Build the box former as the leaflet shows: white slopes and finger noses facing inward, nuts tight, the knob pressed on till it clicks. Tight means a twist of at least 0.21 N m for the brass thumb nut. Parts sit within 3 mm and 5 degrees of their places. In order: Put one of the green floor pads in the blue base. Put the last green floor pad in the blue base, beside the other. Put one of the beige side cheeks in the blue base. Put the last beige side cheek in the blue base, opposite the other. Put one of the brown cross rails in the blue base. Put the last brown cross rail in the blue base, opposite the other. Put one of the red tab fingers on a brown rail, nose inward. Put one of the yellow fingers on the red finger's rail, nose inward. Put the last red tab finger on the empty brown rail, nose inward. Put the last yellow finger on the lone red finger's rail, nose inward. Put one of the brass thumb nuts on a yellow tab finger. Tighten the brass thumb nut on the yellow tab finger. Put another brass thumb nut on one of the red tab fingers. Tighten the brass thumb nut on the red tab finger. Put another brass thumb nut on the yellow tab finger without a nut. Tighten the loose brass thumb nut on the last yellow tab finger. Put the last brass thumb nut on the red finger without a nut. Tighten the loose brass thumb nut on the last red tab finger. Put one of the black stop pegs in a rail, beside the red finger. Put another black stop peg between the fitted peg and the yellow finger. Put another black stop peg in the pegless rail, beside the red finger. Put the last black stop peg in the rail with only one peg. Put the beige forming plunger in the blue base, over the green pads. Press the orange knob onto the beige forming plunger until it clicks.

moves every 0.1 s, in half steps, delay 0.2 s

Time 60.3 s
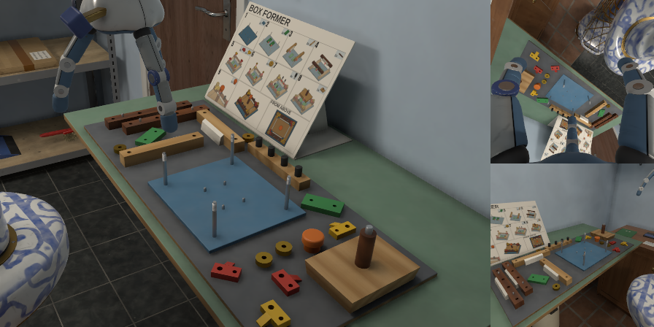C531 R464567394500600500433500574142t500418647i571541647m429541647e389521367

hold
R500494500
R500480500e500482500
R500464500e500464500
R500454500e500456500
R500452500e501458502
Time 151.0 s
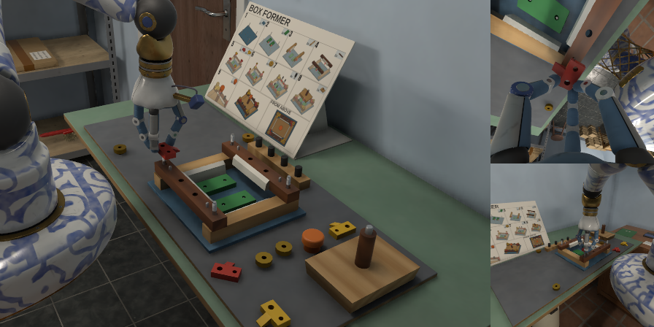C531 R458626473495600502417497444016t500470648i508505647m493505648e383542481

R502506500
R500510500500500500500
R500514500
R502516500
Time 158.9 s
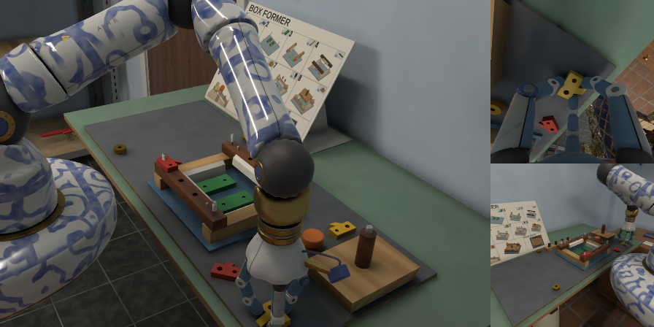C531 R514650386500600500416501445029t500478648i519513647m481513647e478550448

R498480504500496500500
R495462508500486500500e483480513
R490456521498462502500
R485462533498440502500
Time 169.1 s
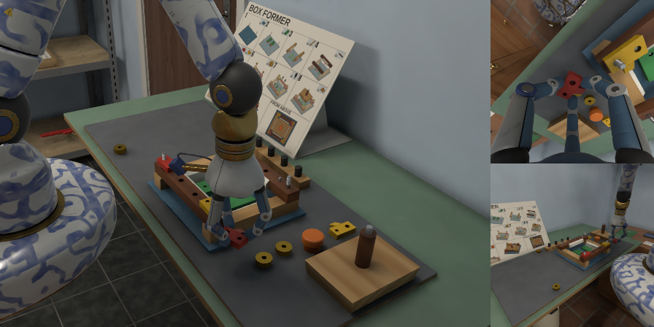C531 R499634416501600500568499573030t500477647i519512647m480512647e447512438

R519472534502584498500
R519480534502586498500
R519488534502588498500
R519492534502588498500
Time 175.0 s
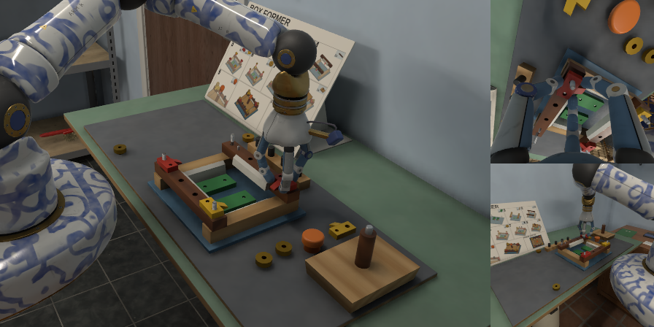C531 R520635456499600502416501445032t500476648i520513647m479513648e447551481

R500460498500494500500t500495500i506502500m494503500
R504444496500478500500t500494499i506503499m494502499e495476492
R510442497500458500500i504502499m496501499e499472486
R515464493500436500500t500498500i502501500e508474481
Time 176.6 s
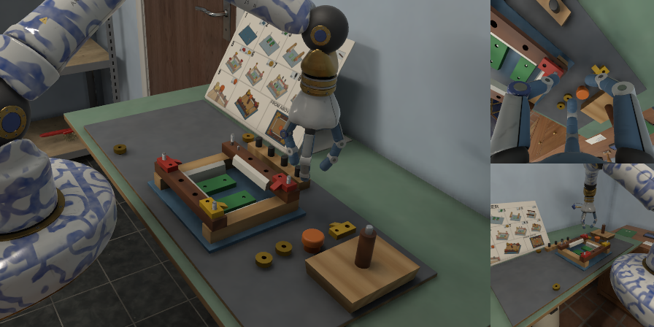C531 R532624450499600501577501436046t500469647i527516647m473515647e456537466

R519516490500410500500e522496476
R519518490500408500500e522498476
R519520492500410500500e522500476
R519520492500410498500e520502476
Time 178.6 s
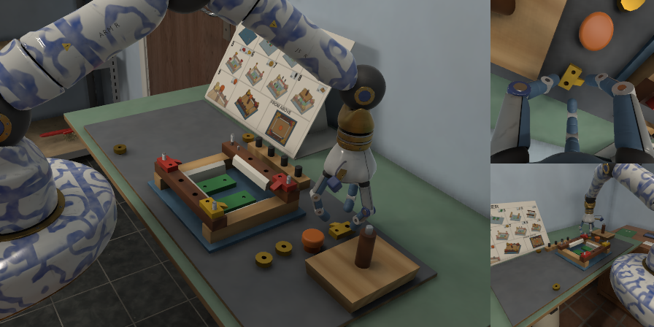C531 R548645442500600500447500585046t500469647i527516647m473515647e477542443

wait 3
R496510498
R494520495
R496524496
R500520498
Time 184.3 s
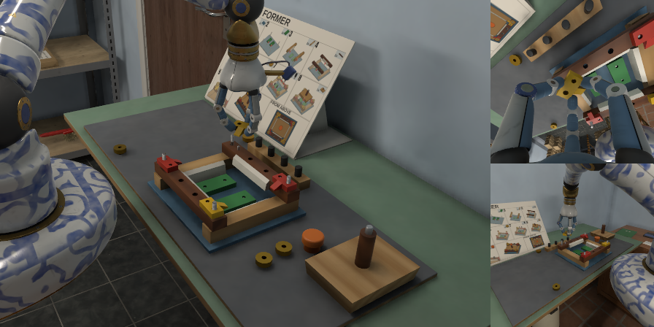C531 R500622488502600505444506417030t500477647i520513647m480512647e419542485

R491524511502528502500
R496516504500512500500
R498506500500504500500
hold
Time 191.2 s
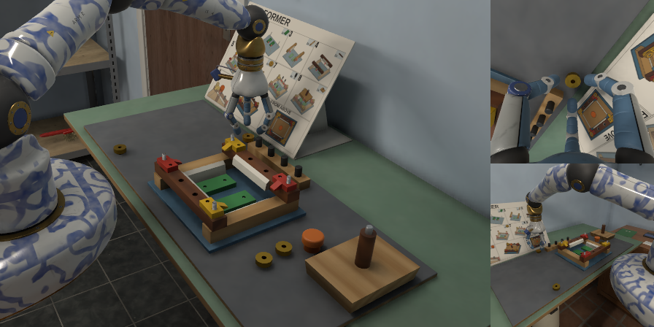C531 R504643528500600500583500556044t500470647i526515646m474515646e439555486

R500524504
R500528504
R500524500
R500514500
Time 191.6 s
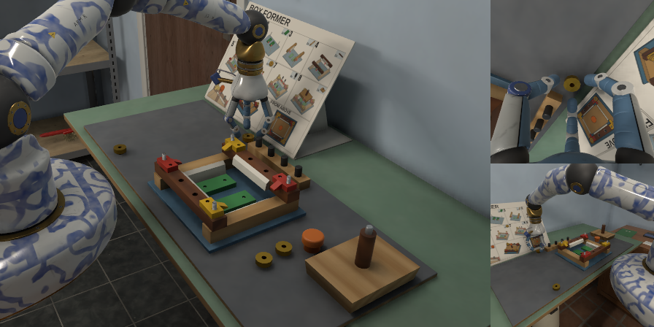C531 R504647529500600500583500556044t500470647i526515646m474515646e439556487

hold
R500500500
hold
Rt500503500i498499500m502499500
Rt500505500i496498500m504498500
Rt500505500i496498500
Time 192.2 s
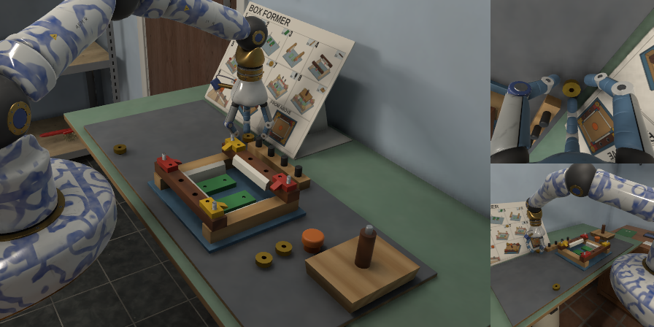C531 R504650529500600500583500556044t500470647i526515646m474515646e440558487

Rt500505500i496498500m504498500
Rt500505500i496498500m504498500
Rt500505500i496498500m504498500
Rt500505500i496498500m504498500
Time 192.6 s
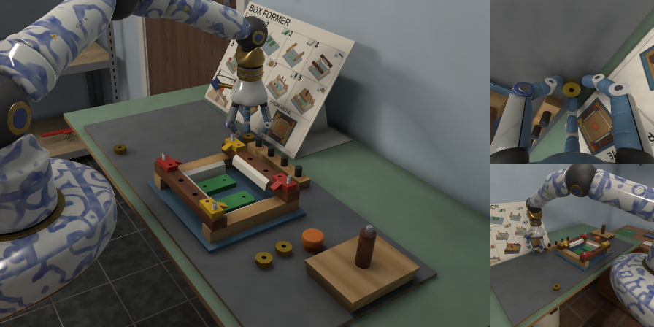C531 R504650529500600500583500556035t500475647i523513646m478513646e440558487

Rt500501500i496498500m504498500
Ri496498500m499500500
Ri496498500m499500500
Rt500505498i496498498m505496498
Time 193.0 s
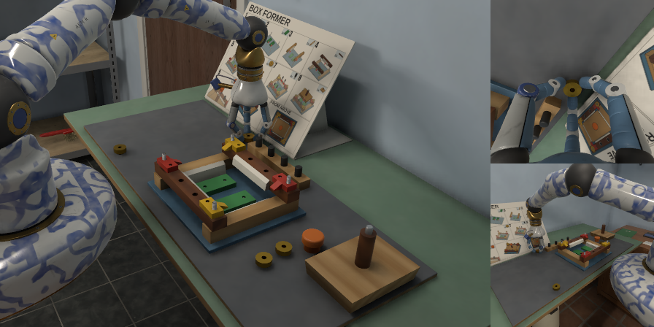C531 R504650529500600500583500556026t500479647i518510647m481512647e440558487

Rt500510496i490494495m512493495
R500496498t500512495i488493493m514492493
R498480498500496500500t500512495i486493493m515491493
R498462496500492500500
R497456490500474500500m515491493
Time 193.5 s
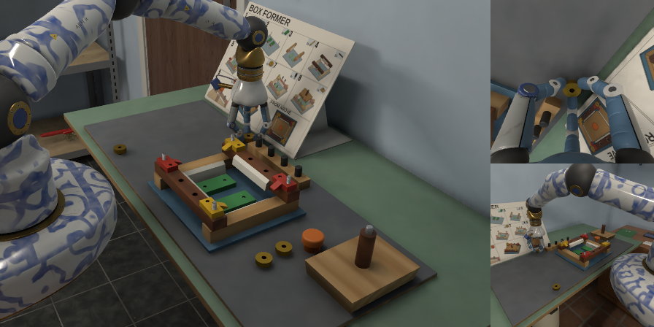C531 R504649528500600500583500556023t500481646i516509646m482511646e439557487

R496458482500454500500
R492464475498436500500t500512495i486493493m516490492e489458485
R491470469498424500500t500513494i484492491m518489490e489458483
R489472467498416500500t500515493i482491490m520488489e494454477
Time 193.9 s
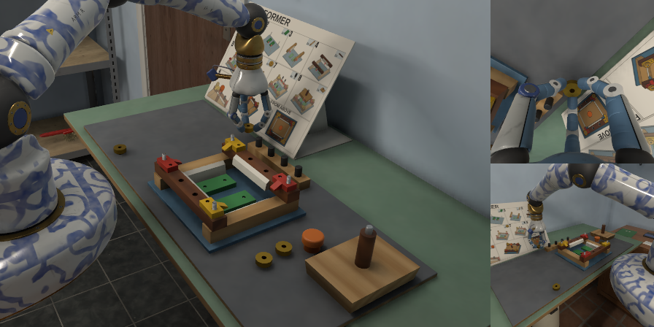C531 R503640526500600501566499575022t500482646i516509646m482511647e438548484

R491474467498416502500i481490489m521487488e498456474
R491474467498416502500e500458472
R491474465498416502500e501456470
R491474465498416500500e501458468
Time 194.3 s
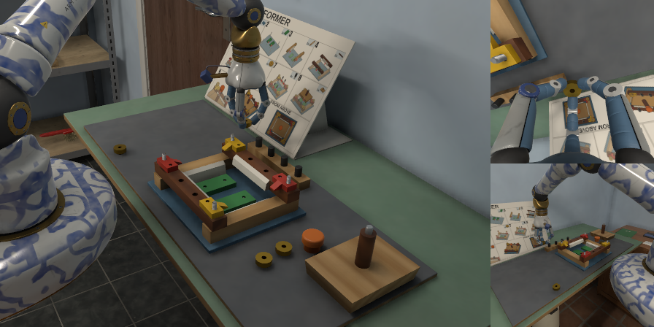C531 R501634519500600500510500599022t500482646i516509646m482511646e437538478

R491474467500416500500e503460466
R491474467500416502500
R491474467498416502500
R491476467498414500500
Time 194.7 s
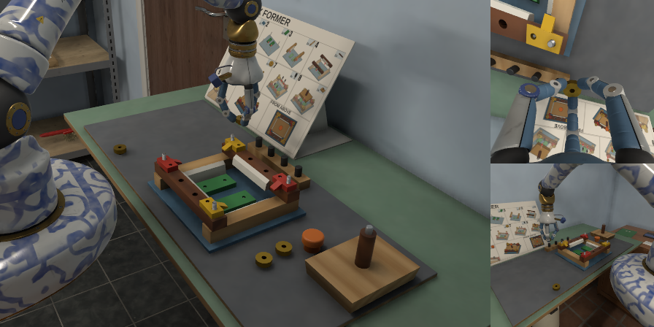C531 R499629512500600501456499590022t500482646i516508646m482511646e437531473

R491478467500414500500i481492490
R491482465500414500500e501470464
R491488465498414500500
R489494469498420500500
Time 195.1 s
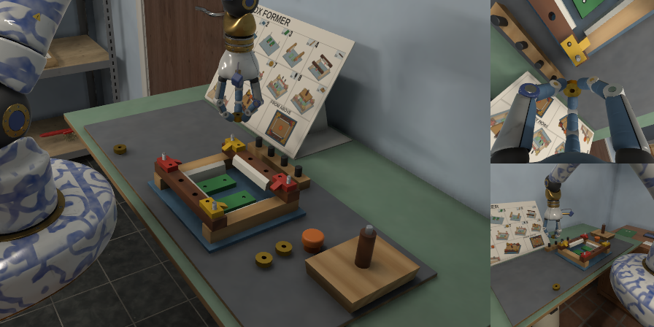C531 R497624505500600501411499546022t500482646i516509646m482511646e438523464

R492500471500426500500
R496512478500448500500
R497520488498472502500
R498516496498488502500
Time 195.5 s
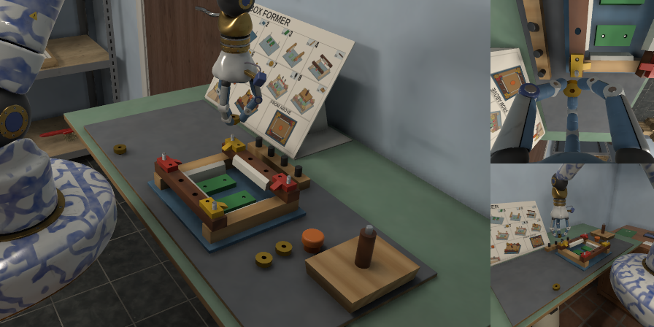C531 R496623498500600501401500487022t500482646i516509646m482511646e439517456

R498506498500496500500t500513494i484493492m518489490
Rt500510496i487495494m516490492
R500498500
hold
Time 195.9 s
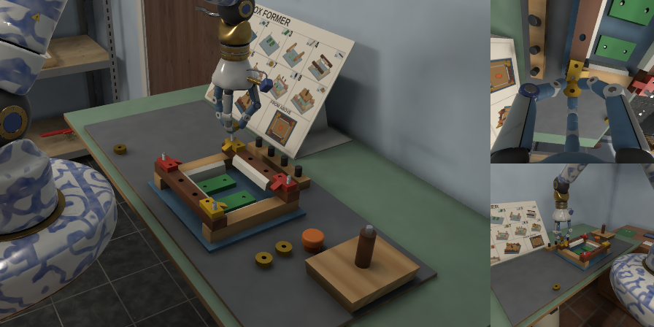C531 R495626496499600500404500473022t500482646i516509646m482511646e441518456

Rt500511495m516491492
hold
hold
hold
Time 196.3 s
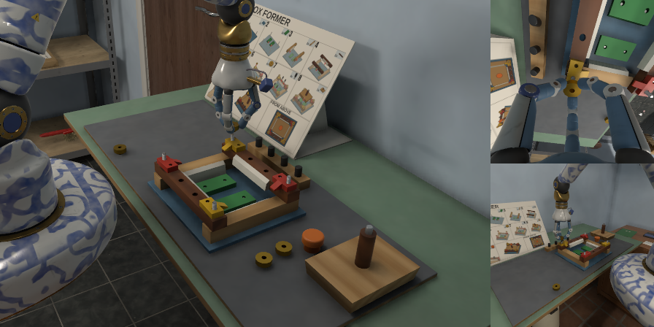C531 R495626496500600501404500473022t500482646i516509646m482511647e440518456

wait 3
R502502496502500500500
R505504492504500502500
R503506494
R500508498e510500495
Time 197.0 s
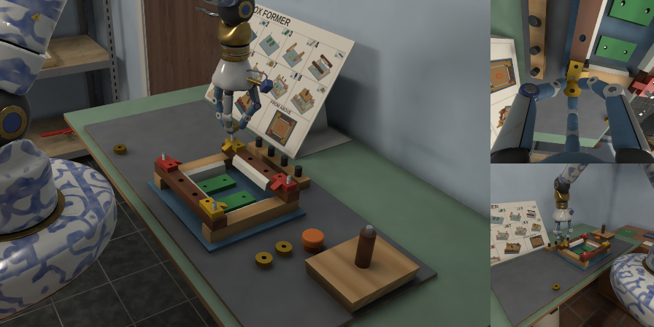C531 R495626496499600502404500473022t500482646i516509646m482511647e441518455

R498508502e510500495
R500508500i486496494e506502501
R500510500
R500512500
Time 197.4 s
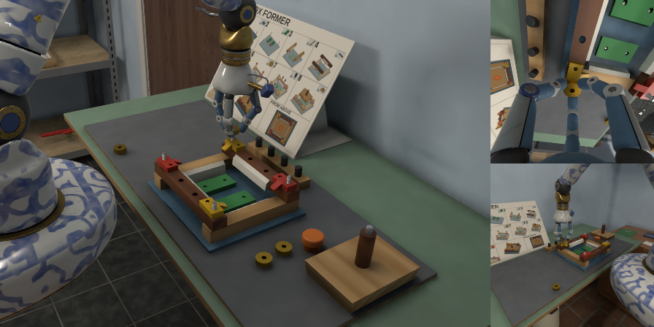C531 R496628495498600502404499474022t500482646i516509646m482511647e443518454

hold
hold
R500500500
hold
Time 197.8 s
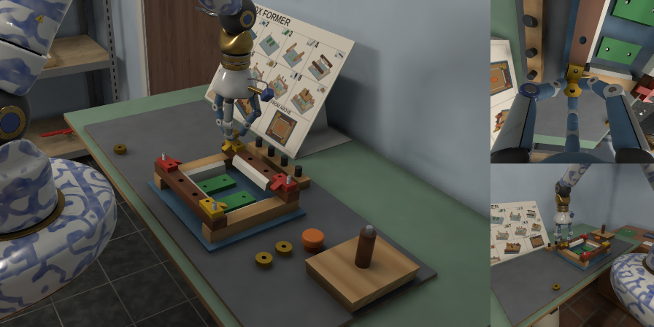C531 R496630495499600502404499474022t500482646i516510646m482512647e444519455

R500500500500506500500
R500500500500534500500
R498500498500566500500
R498500498500590502500i485495493m517489490
R498500500500604502500t500512494i483494492m519488489e478508524
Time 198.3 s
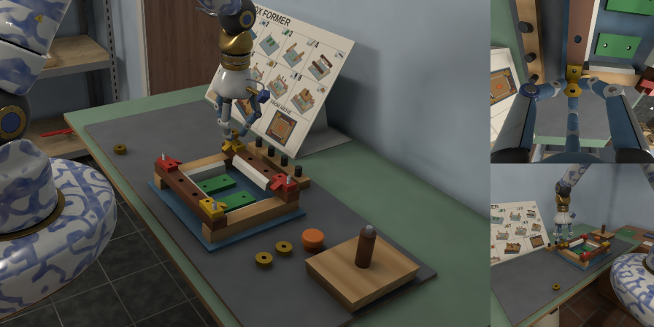C531 R496630495499600503400499499022t500482646i516510646m482512647e442519456

R498500500500610502500t500514493i481493490m521487487
R498500500498610502500t501515493i480492489m521486487
R498500500498610504500
R498500502500610502500e477512528
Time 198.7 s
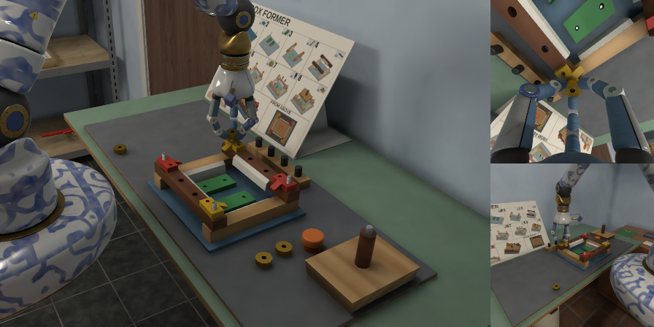C531 R495630495499600502430498571022t500483646i516509646m482512646e438520461

R498500502500610502500
R500500502500610502500
R500500502500610502500e479518528
R500500502500610502500
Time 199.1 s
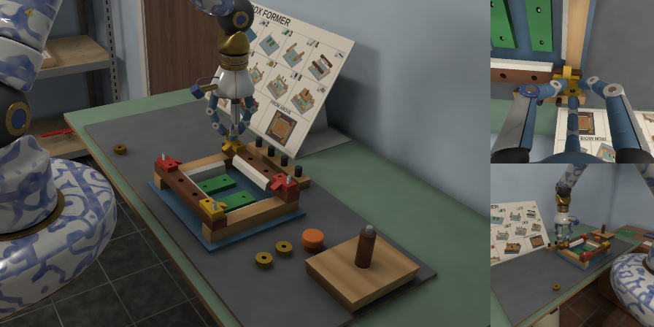C531 R495630496499600502495498600022t500483646i516509646m482512646e434522465

R502500502500610502500
R502500502500608502500t501514493i480494489e481522529
R502500502500608502500
R504498502500610502500
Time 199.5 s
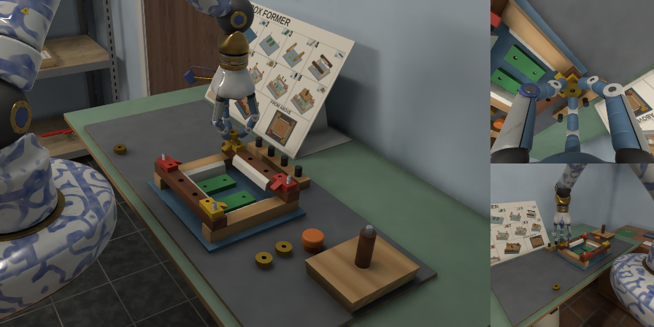C531 R495630496499600503570499572022t500482646i516509646m483512646e430525471

R504498500500612502500e484528527
R504500500500610502500
R504498498500610502500
R504498498500610502500e486528525
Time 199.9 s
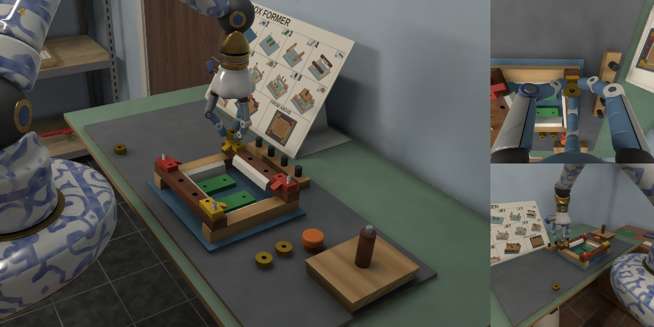C531 R495630497499600502600501497022t500482646i516509646m482511646e425531477

R504498498498610502500
R504498498498610502500
R504498496500610502500
R504498496500610502500e488530519
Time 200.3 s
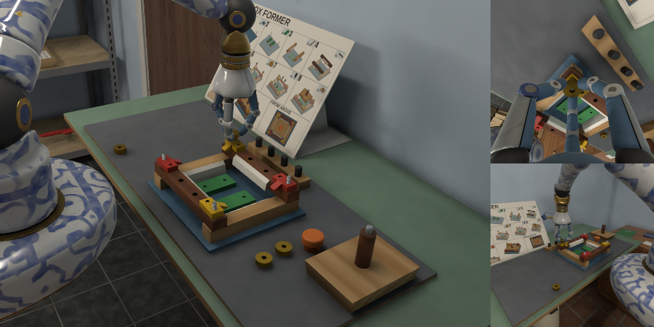C531 R495630497499600502565502424022t500482646i515509646m482511646e422537482

R502498496500610502500t501515492i481495490m522488487
R502498496498610502500
R503498494498612502500e490528517
R503496494498612500500
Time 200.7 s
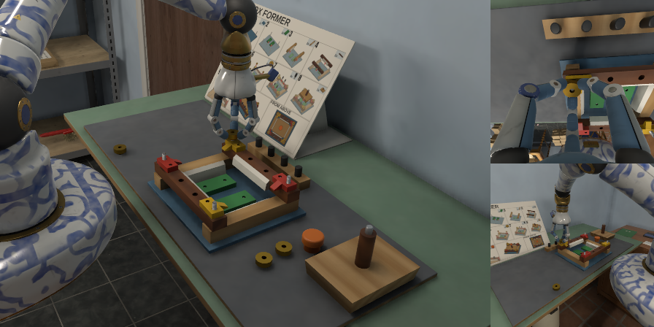C531 R496631496498600503489503401022t500482646i515509646m482511646e420543486

R501496494500610500500
R501496494500608502500e493526511
R500496496500600502500
R500496496498584502500
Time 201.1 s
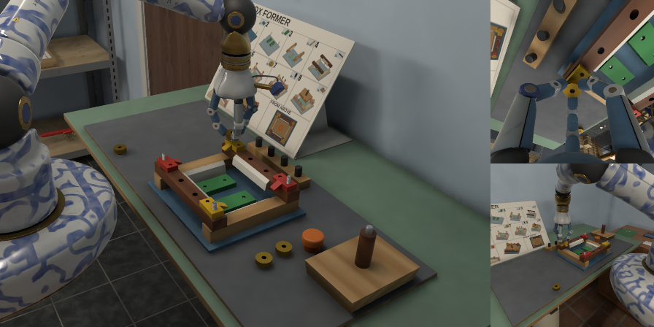C531 R496631496499600503419501441022t500483646i515510646m481512646e418548489

R500496496500548502500
R500496498t501514494i482493491
R500496498500502500500
hold
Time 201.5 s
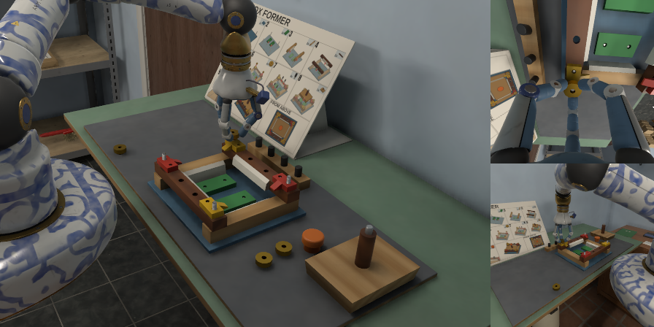C531 R496631496499600503401499487022t500483646i515510646m482512646e417552491

hold
Rt501510495i486494493m517489491
R500496498500492500500t500503498i495498498m506496497
R500496498500462500500t500499500i501500500m499500500e500496498
R500498500500430498500t500499500i501501500m499501500
R500498500500408498500t500499500i502501500
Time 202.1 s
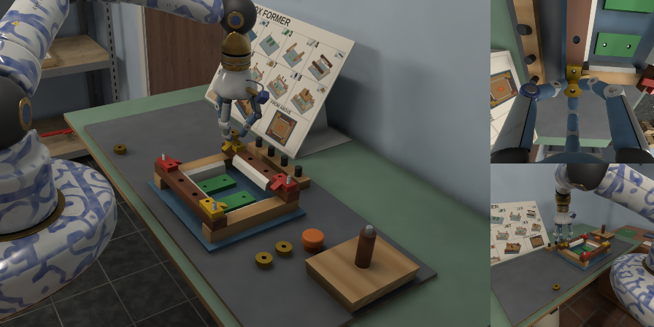C531 R496631496499600502402499481024t500482646i515511646m480512647e417552490

R500498500500394498500t500498500i502501500m500502500e507476489
R500500502500388498500t500497499i504502500m498503499
R498500502500388498500t500497499e507476489
R498498500502388498500m499501500
